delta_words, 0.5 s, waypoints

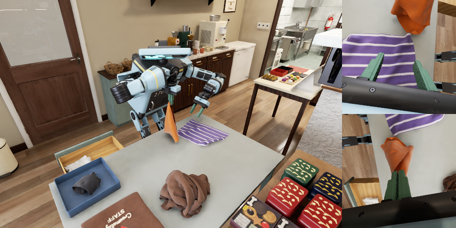R 2 547 1053, 0 100 1, 78 1 -63, 2. L 177 705 1181, -49 77 -42, -65 0 76, 60. Base. Camera 1649, 0 51 86, 100 0 0

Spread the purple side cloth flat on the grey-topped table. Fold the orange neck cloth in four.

R left 2 up 2 near 6 ccw 3 open 1 L right 1 near 1 tipaway 0 B500500500
